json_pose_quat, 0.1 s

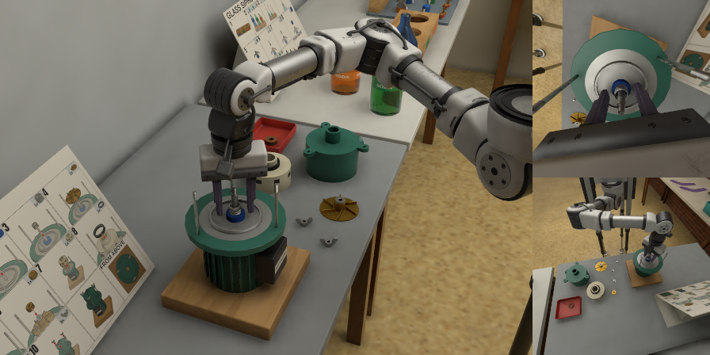R 683 142 195, 0 1 -100, 86 51 1, 44. Base. Camera 296 899 845, 33 -75 -57, -92 -39 -1
{"arm": {"position": [0.683, 0.142, 0.195], "rotation": [0.000, 0.493, 0.870, 0.004], "gripper": 0.044}, "base": [0.000, 0.000, 0.000]}

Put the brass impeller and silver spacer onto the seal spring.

{"arm": {"position": [0.684, 0.142, 0.200], "rotation": [0.000, 0.493, 0.870, 0.005]}}
